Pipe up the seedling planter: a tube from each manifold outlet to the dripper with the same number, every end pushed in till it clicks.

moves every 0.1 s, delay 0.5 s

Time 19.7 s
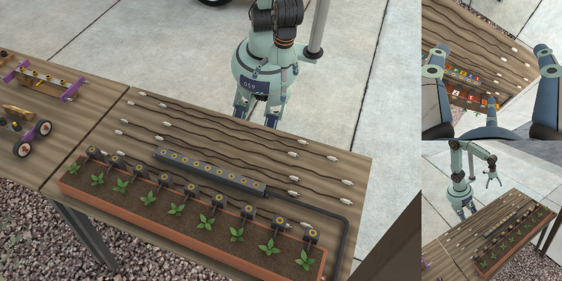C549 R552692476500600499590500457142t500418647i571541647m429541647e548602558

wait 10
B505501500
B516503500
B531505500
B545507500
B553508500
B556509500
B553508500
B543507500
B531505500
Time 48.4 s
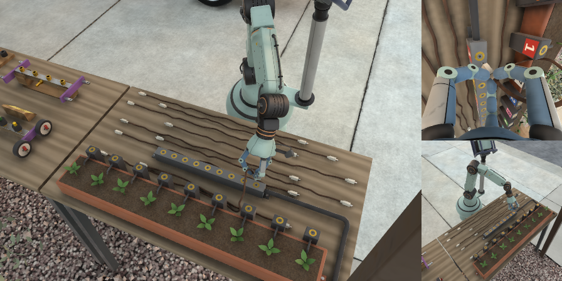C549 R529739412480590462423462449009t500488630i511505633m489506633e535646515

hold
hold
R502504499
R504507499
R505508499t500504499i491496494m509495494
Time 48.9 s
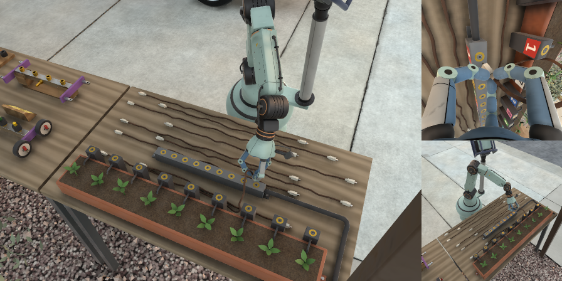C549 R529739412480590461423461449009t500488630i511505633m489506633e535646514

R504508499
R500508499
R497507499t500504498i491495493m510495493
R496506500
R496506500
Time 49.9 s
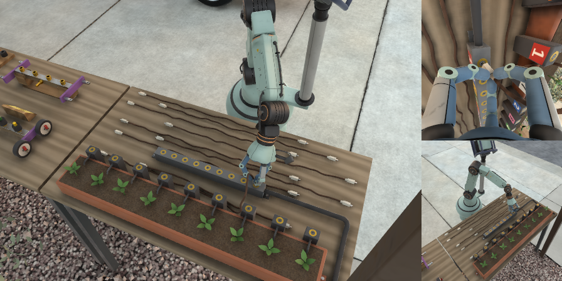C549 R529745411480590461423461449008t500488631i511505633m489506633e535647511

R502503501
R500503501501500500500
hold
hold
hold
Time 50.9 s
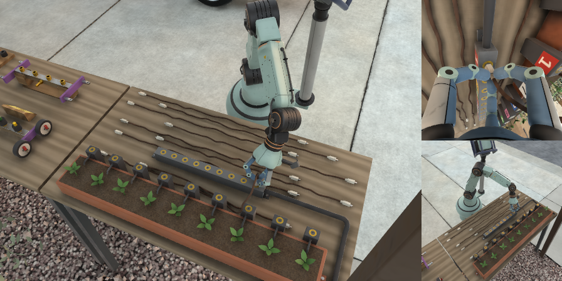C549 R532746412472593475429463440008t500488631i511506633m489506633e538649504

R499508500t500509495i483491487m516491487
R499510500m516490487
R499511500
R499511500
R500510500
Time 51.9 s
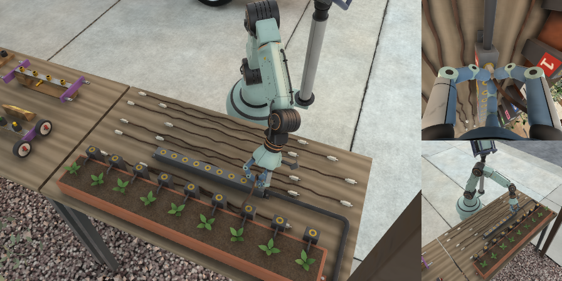C549 R532747412472593475429462441008t500489630i511506633m489507633e538650504

R500506499t500505497i487492491m513491491
R500499499t500502499i495497497m505497497
R500495499t500499500i501501500m499501500
R500493500t500497500i503502500m497502500
R501493501t500495500i505503500m496503500
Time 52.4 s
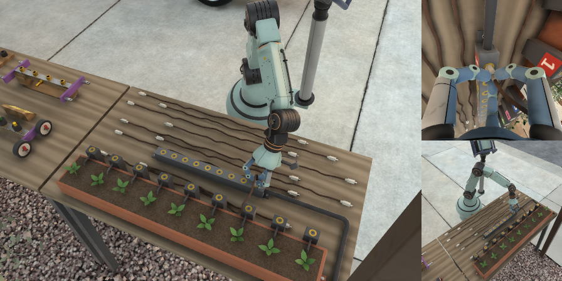C549 R532748412472592474429462441009t500490629i511507632m489508632e538650503

R502496502m495503500
R504497503t500496501i503502500m497501500
R504497504t500497502i502501500m498500500
R503498503
Rt500498501
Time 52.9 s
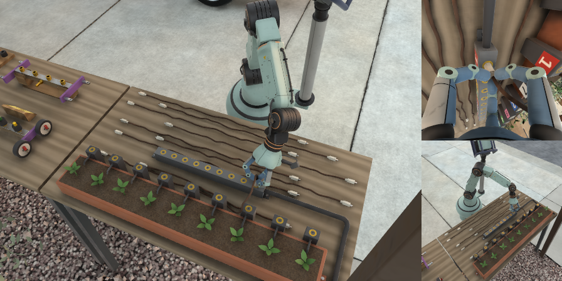C549 R532745412472593475429463440012t500488630i512508632m488508633e538650504

Rt500499501
hold
R500499500t500498500i502501500m498501500
R503492502t500498500
R505484505
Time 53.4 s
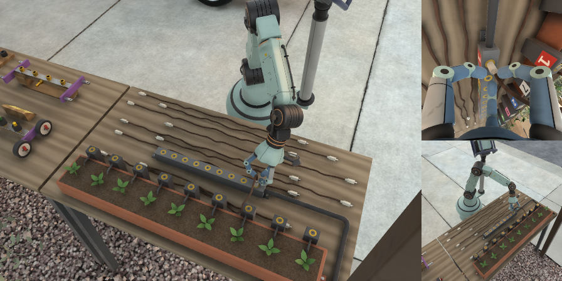C549 R534744413472593475429463440021t500482632i516510632m484510633e538649506

R506475509502500499500i501500500
R503469511503500497500
R485468513504500495500
R464472514506500494500
R449479513506500494500
R442485512505499494500
R441488511504497495500
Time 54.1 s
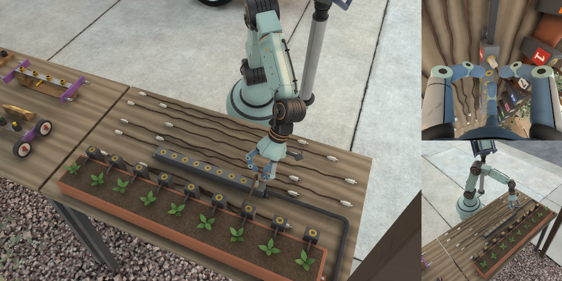C549 R535737415473593476429464440026t500479633i518511633m482510633e538647509

R440489510504493496500
R442493510504485497500
R444496510503479498500
R446498510503476499500
R445501510504475499500
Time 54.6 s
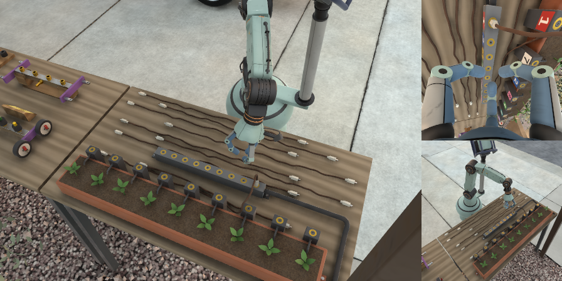C549 R516724423484597484426477437026t500479633i518511633m482510633e534645518

R445505509504474499500
R446507509503474499500
R446509509503475499500
R447511509504475500500
R448512509504475500500
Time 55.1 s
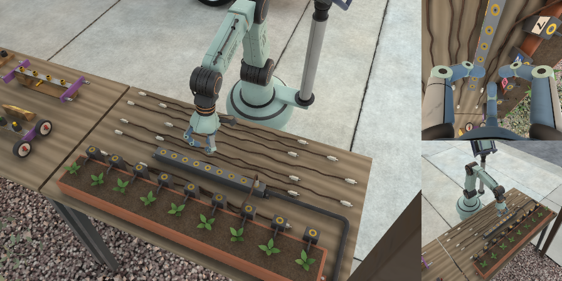C549 R485720430494599487447486417026t500479633i518511633m482511633e529646515

R447514509503475500500
R450518508503475501500
R454522508503475501500
R465528506503478501500
R476533504502481502500
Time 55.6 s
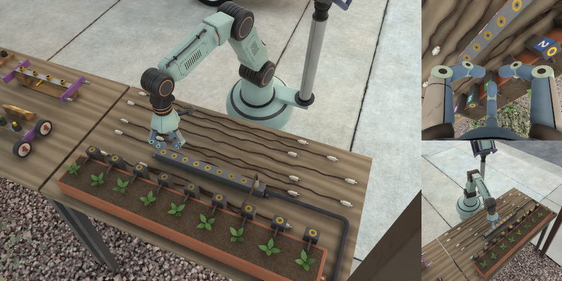C549 R456724437502600493491493401026t500479633i518511633m482511633e514654505

R489532502501485502500
R498528501501489501500
R501521500501493501500
R501515499
R500508500500499500500
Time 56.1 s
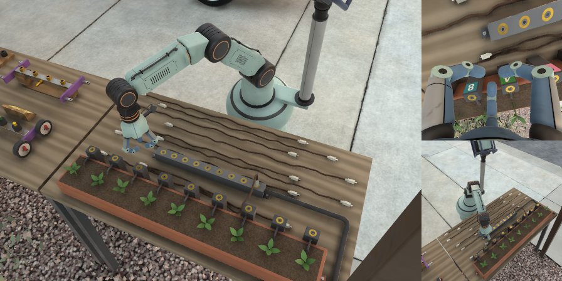C549 R431735442505600500536499407026t500479633i518511633m482511633e495668497

R500502500
hold
hold
R501507499499500501500
R502514499498501501500
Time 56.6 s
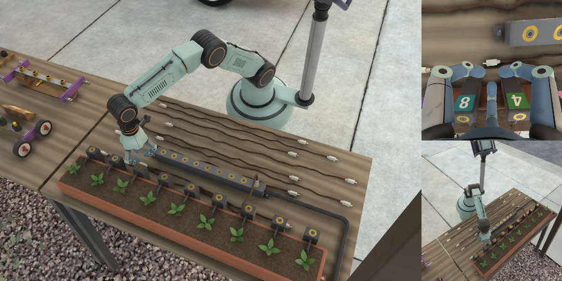C549 R428749443502600503553501415026t500479633i518511633m482511633e493672495

R502519500498502501500
R501522500498502501500
R501522500498502501500
R500520500499501501500
R500514500
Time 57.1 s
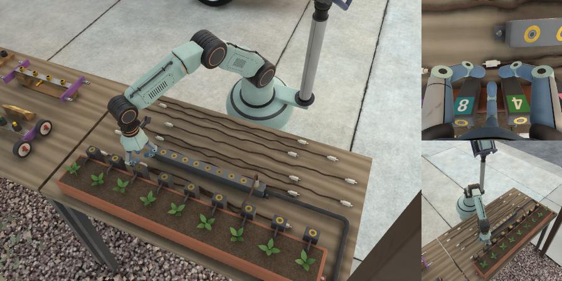C549 R428750443502600502553501415026t500479633i518511633m482511633e493672495

R500510500
hold
Rm499501502
Rm498501503
hold
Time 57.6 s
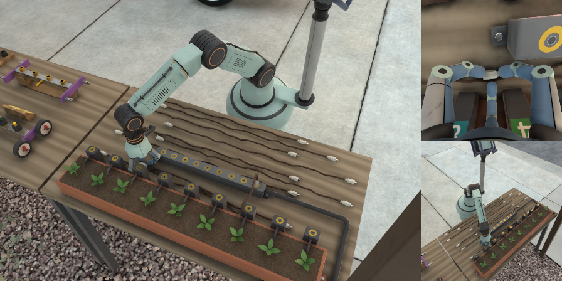C549 R428762443500600499551499414026t500479633i518511633m482511633e493672495

Rm498501504
hold
Rt500505500i496498500m501499503
Rm502499502
Rt500505500i496498500m498501502
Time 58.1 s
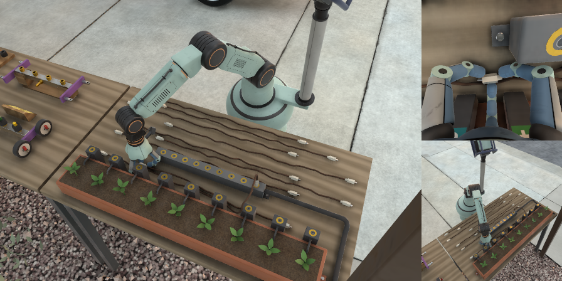C549 R428763442500600498551499414025t500479633i518511633m483510630e493672494

Rt500504500i496497500
Rt500504500i496497500
Rt500504500i496497500
R500504501t500504500i499500500
Rt500504500m498501503
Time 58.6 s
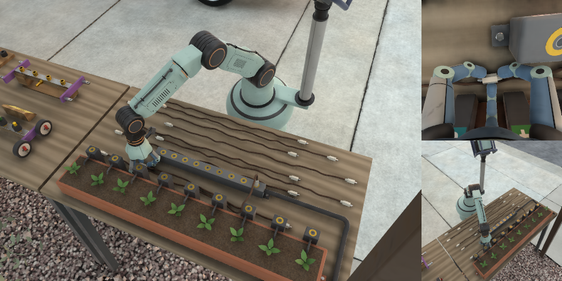C549 R428763442499600498551499414021t500483633i516509633m483510631e493672494

Rt500501499i496499498m501500502
Rt500503497i493496496m504498500
R500502501t500504496i491495495m505497499
R500496501
R500488501t500503498
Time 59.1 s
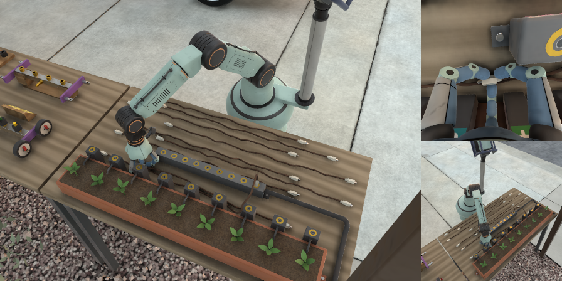C549 R428763442500600498551499414015t500488633i512506633m482510630e493672494

R500476501t500502499i495498497
R500468504500501500500t500501500i496499498m504498499
R500467515500507500500
R501472527500513500500
R501484536500516500500t500502499
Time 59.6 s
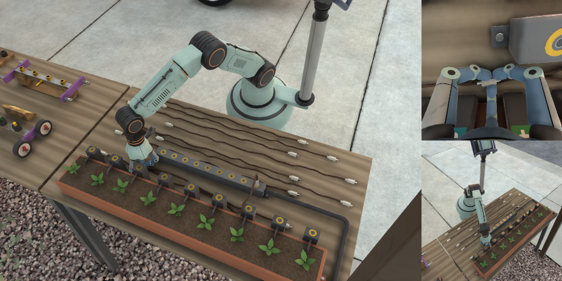C549 R428763443500600499551499414011t500491631i509505632m482510631e493672495

R501495541500517499500m505498498
R500500543501518499500
R501501543501519500500
R501502543500519500500i495498497
R501506540500518500500
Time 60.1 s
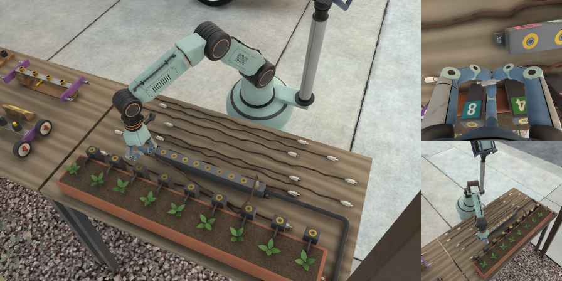C549 R429748449500600499542499409011t500490632i509504632m482510632e497665500

R501517533501518500500
R501525522501516500500
R500527511501512500500
R500525504500508500500
R500519500500504500500
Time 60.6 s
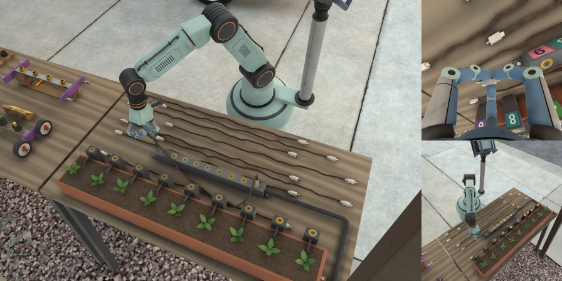C549 R430747472500600498508498400011t500491632i509504632m482510632e503656511

R500512500
R500506500
hold
hold
hold
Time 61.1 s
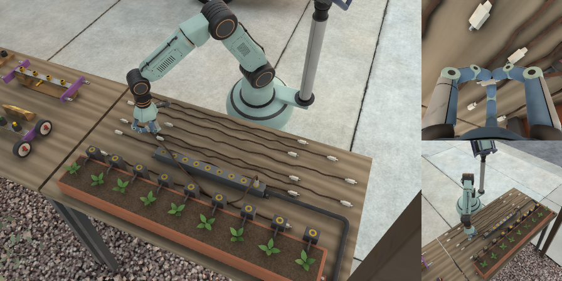C549 R431759483499600499482499402011t500491632i509504632m482510632e502656513

hold
Rt500500499i499501499m504499499
Rt500492501i506505500m500501500
Rt500485502i513509501m496503501
Rt500484501i514509501m495503501
Ri513508501
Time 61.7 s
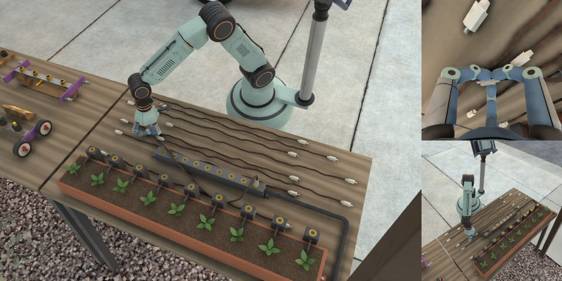C549 R431763483499600499481499402010t500491632i508504632m482510632e501657512

Rt500492500i510506501
Rt500495500
hold
hold
Rt500501500
